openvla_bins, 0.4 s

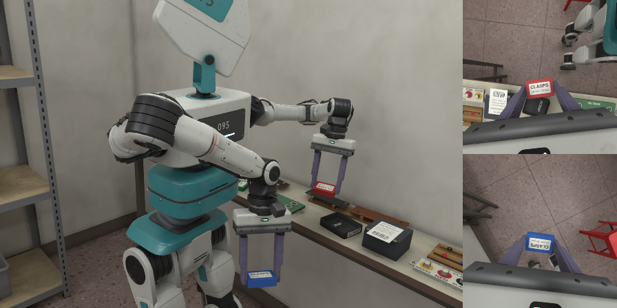R 69 293 903, -1 98 18, -98 2 -18, 69. L 307 108 1234, -13 97 20, -86 -20 46, 69. Base. Camera 1518, 4 -94 -34

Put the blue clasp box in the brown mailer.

128 128 128 128 128 128 129 128 128 128 128 128 128 130 39 128 128
